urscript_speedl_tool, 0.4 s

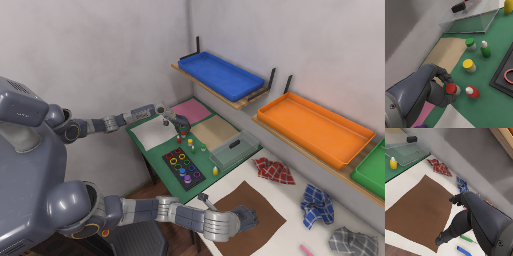R 117 752 265, 0 100 0, 83 0 56, 96, tips 15 -12 123, 21 106 124, 4 106 125, -13 107 122, -28 104 102. L -109 875 870, 0 100 0, -99 0 -11, 26, tips 15 -25 124, 24 -66 125, 6 -65 126, -10 -40 66, -21 -39 59. Base. Camera 915, -4 69 72, 100 6 0

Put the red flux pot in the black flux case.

speedl(in_tool([0.000, 0.000, 0.000, 0.00, 0.00, 0.00]), a=5) # right
rq_move(0) # right
set_thumb([0.000, 0.000, 0.000]) # right
set_index([0.000, 0.000, 0.000]) # right
set_middle([0.000, 0.000, 0.000]) # right
set_ring([0.000, 0.000, 0.000]) # right
set_little([0.000, 0.000, 0.000]) # right
speedl(in_tool([0.000, 0.000, 0.000, 0.00, 0.00, 0.00]), a=5) # left
rq_move(228) # left
set_thumb([0.000, -0.008, -0.002]) # left
set_index([-0.002, 0.000, 0.001]) # left
set_middle([0.000, 0.002, -0.002]) # left
set_ring([0.000, 0.000, 0.000]) # left
set_little([0.000, 0.000, 0.000]) # left
set_base([0.000, 0.000, 0.000])
